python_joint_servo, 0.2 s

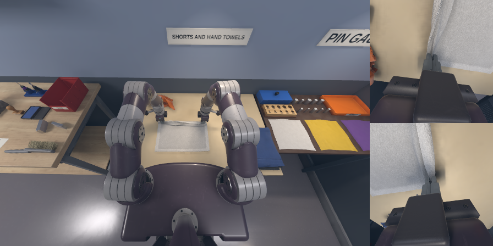R joints -7 56 17 79 0 27 -83, 511 -135 840, 1 0 -100, 100 0 1, 4. L joints -3 53 21 77 0 28 -88, 514 168 841, 1 0 -100, -100 0 -1, 4. Torso joints 761. Base. Head 0 58. Camera 13 0 1623, 53 0 -85, 0 -100 0
right.servo_j([-0.119, 0.972, 0.299, 1.384, -0.003, 0.478, -1.450])
right.gripper.move(0.004)
left.servo_j([-0.047, 0.934, 0.374, 1.336, 0.001, 0.486, -1.529])
left.gripper.move(0.004)
torso.move(0.761)
base.move(0.000, 0.000, 0.000)
head.move(-0.001, 1.011)

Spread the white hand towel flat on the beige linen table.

right.servo_j([-0.114, 1.062, 0.263, 1.279, -0.005, 0.524, -1.453])
right.gripper.move(0.000)
left.servo_j([-0.045, 1.027, 0.335, 1.233, 0.000, 0.530, -1.530])
left.gripper.move(0.000)
